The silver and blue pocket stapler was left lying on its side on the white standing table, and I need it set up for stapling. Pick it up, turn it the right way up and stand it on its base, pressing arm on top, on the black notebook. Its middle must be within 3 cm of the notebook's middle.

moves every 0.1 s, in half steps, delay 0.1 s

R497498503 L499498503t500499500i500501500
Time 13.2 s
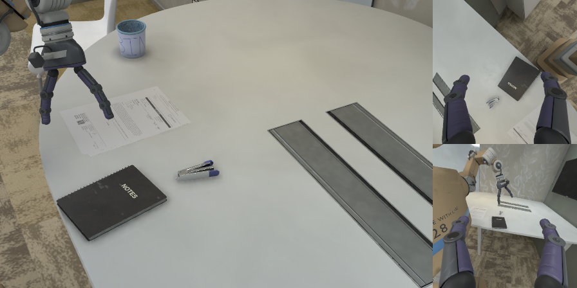C538 R324649438587507549550486414126t500426646i500574647e238690416 L434672496519590461409530527126t500575646i500426647e426611579

L510504511497488505500t500498501i500503501
L530514526492470513500t500494502i500509503
R499498503 L548526543487448523500t500498501i500502501e512552538
L560538554483428533500t500495501i500507502e495544548
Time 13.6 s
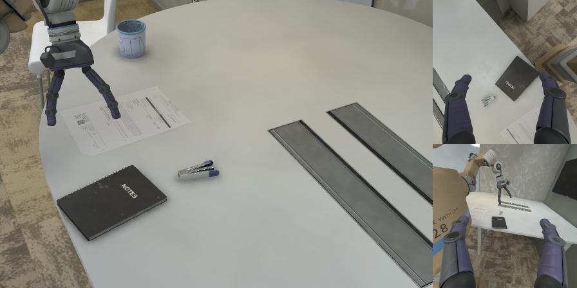C538 R323649438587507549550486414126t500426646i500574647e237690416 L438675499518590460404525512123t500571647i500431648e427615581

L560542556481416538500t500499498i500500498e488542548
L557542553481412538500t500499500i500503500e490544541
L554540550481410538500t500501499i500497498e491542537
L552540548480412540500t500496501i500504501e487534530
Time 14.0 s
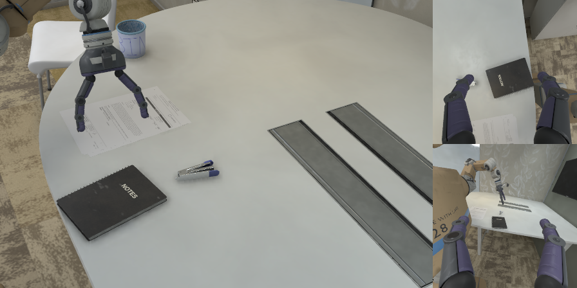C538 R324649439587507549550486414126t500426646i500574647e237690416 L451684510517589458412495453119t500569647i500434648e426625591

L548540545480412540500t500500499i500498499
L548540545481414540500
L546540544481414540500
L545540542480414542500
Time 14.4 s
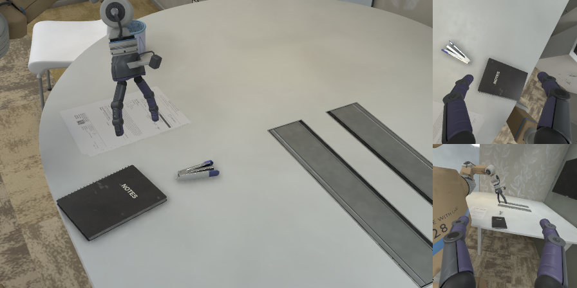C538 R324649439587507549550486414126t500426646i500574647e237690416 L462693519518588456462465414120t500569646i500432647e423631597

L542538539480414542500
L542538539480416542500
L542540539480414542500
L539542536480416542500
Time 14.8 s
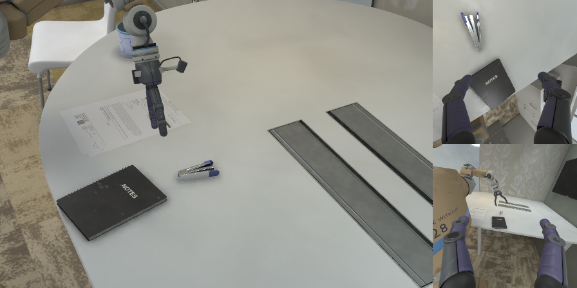C538 R324649439587507549550486414126t500426646i500574647e238690416 L472702527517587454531451419121t500569646i500432647e422635599

L538542534481416544500
L538542534481418544500e512530498
L538544532481416544500e514536498
L537546530480414547500
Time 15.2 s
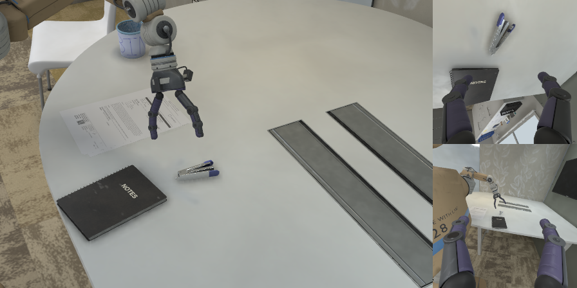C538 R324649439587507549550486414126t500426646i500574647e238690416 L481712534517586452584462462121t500569646i500432647e424641600

L534548527481418544500
R496498501 L530548522482426542500
L523542513486440534500
L515538506491458524500
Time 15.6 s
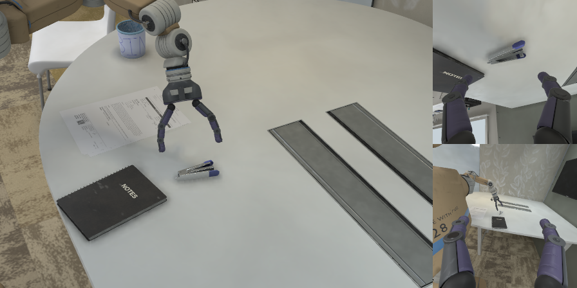C538 R324649439587507549550486414126t500426646i500574647e237690416 L489723539517585450598491520121t500569646i500432647e427647598

L507524502496478512500
hold
L496498501500498500500
hold
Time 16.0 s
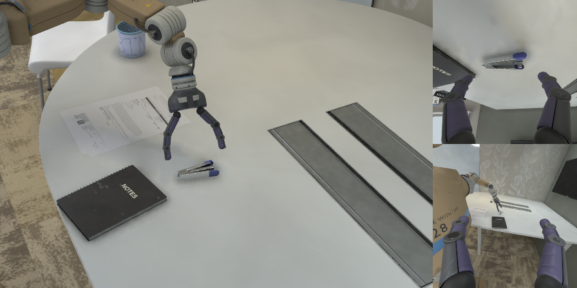C538 R324649439587507549550486414126t500426646i500574647e237690416 L491727539518585450594500534121t500569646i500432647e429650596

Lt500499500
L499510496499498498500t500497501i500502501
L501534489499496498500t500493501i500508502
L504546486t500499500i500502500
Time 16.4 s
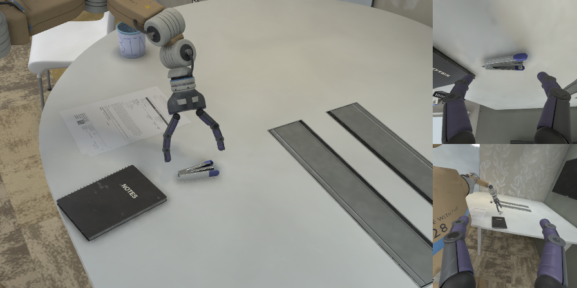C538 R324649439587507549550486414126t500426646i500574647e237690416 L491730539519585450594500535118t500567646i500432647e429650596

L502544487500498500500t500496501i500507502
L501534489t500500499i500500498
L500522494t500498500i500503500
L499510496t500502499i500496498
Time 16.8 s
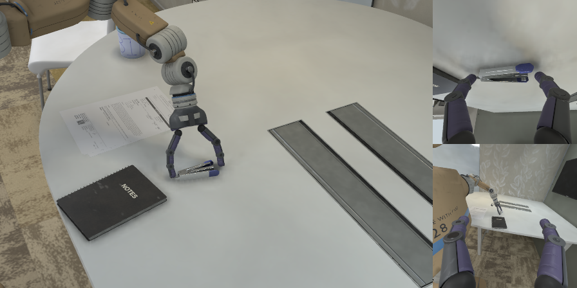C538 R324649439587507549550486414126t500426646i500574647e237690416 L492739536519585450593500536109t500563647i500438648e433653593

Lt500501499i500498499
L496498501
hold
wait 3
L494492502
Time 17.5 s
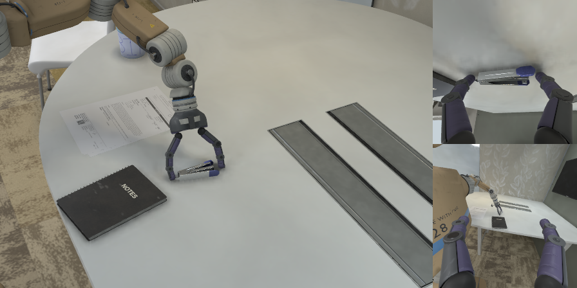C538 R324649439587507549550486414126t500426646i500574647e237690416 L492740536519585450593500536111t500564646i500436647e433653592

hold
hold
hold
Lt500494501i500505500
Lt500487501i500512500
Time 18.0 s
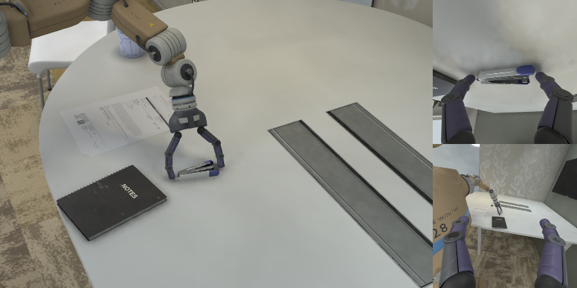C538 R324649439587507549550486414126t500426646i500574647e237690416 L492740536519585450593500536111t500564646i500437647e433653593

Lt500488500i500512500
Li500512500
Lt500496500i500505500
Lt500506500i500502500
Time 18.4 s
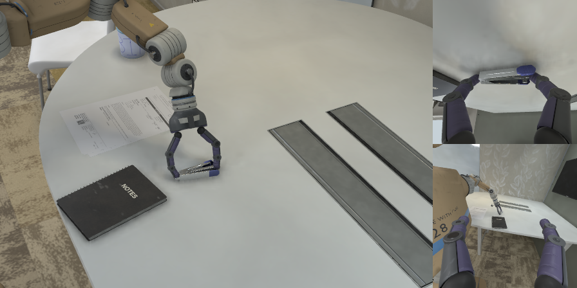C538 R324649439587507549550486414126t500426646i500574647e237690416 L492740536519585450593500536088t500553646i500448647e433653593

Lt500502501i500507500
Lt500497501i500512500
Lt500490500i500518499
Lt500488500
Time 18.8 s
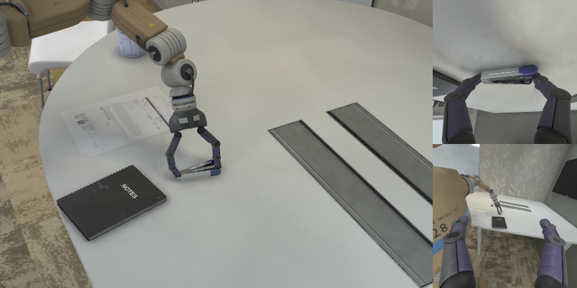C538 R324649439587507549550486414126t500426646i500574647e237690416 L492740536519585450593500536086t500555647i500453647e433653593

Li500516499
hold
hold
L491474497499496503500e495502510
L483452493494488508500
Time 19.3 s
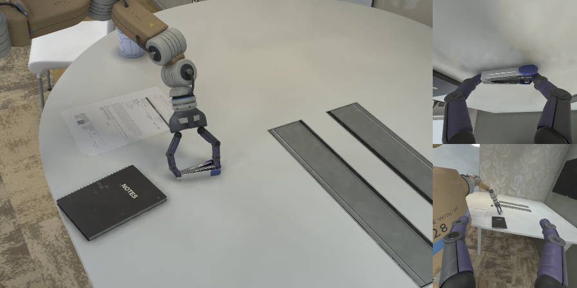C538 R324649439587507549550486414126t500426646i500574647e237690416 L492740536519585450593500536085t500555646i500453646e433653593

L468440485485466526500
L453438480475444546500
L445448474471434560500
L444460472471434564500
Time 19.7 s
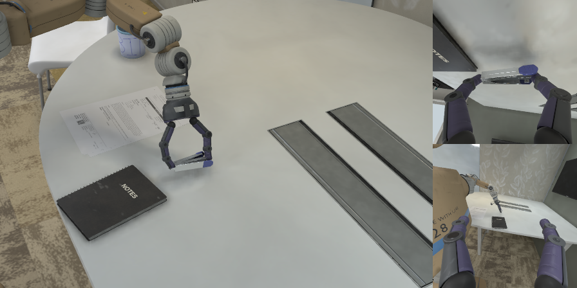C538 R324649439587507549550486414126t500426646i500574647e237690416 L486729533516583446581520556085t500555646i500453646e428653597

L444470472474434568500e483524514
L443478474476436567500e482532516
L443484472479436570500
L443488472480438574500
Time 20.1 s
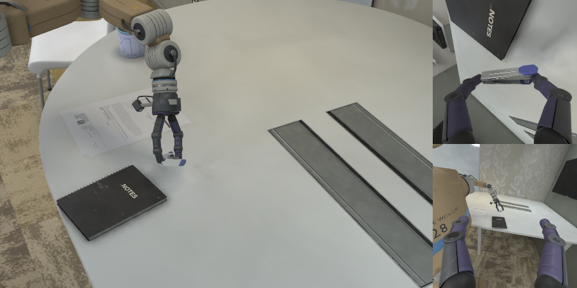C538 R324649439587507549550486414126t500426646i500574647e238690416 L475723527507577436528560575085t500555646i500453646e424658601

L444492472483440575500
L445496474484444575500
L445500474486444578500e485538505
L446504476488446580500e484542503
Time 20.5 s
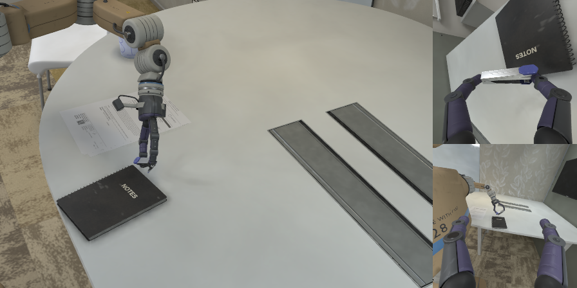C538 R324649439587507549550486414126t500426646i500574647e238690416 L463721520497569428460565564085t500555646i500453646e420664603

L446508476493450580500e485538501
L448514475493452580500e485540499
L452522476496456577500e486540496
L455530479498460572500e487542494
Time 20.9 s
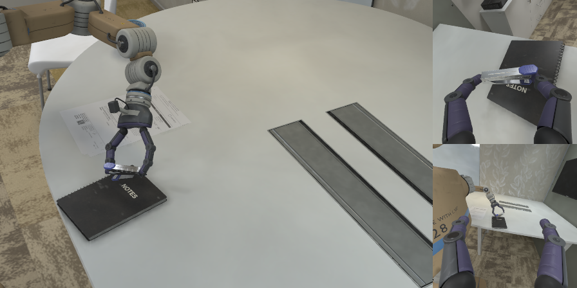C538 R324649439587507549550486414126t500426646i500574647e238690416 L452723514488560421412530536085t500555646i500453646e416672604

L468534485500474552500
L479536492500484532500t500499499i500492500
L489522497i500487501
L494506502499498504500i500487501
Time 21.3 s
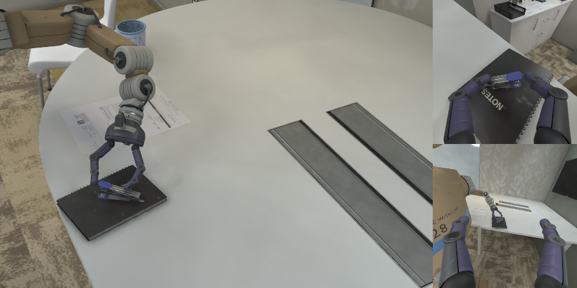C538 R324649439587507549550486414126t500426646i500574647e238690416 L445731511483554417402492516062t500545646i500466646e414679602

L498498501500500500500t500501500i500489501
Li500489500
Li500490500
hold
